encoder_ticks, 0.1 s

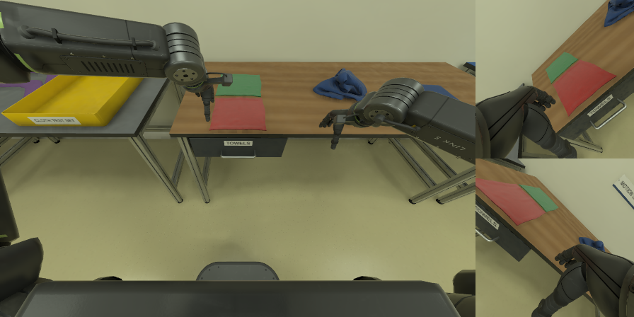R joints 92 73 -87 120 -115 69 -129, 504 -291 916, 0 0 -100, 100 0 0, 81, tips 13 -10 103, 18 89 104, 3 90 105, -11 90 102, -24 88 86. L joints 125 32 -114 108 78 -66 79, 543 85 990, 3 0 -100, -100 0 -3, 78, tips 13 6 104, 18 -84 105, 3 -85 105, -10 -85 102, -24 -85 87. Torso joints 606. Base. Head 0 52. Camera 129 -1 1270, 62 0 -79, 0 -100 0
3100,2882,1053,3416,740,2835,584,81,13,-10,103,18,89,104,3,90,105,-11,90,102,-24,88,86,3471,2414,745,3281,2931,1294,2952,78,13,6,104,18,-84,105,3,-85,105,-10,-85,102,-24,-85,87,606,0,0,2048,2048,2635

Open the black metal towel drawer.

3100,2881,1053,3415,740,2835,584,81,13,-10,103,18,89,104,3,90,105,-11,90,102,-24,88,86,3419,2387,710,3353,2750,1304,3119,58,13,-6,104,18,-73,105,3,-73,105,-10,-73,102,-23,-76,91,606,0,0,2048,2047,2635
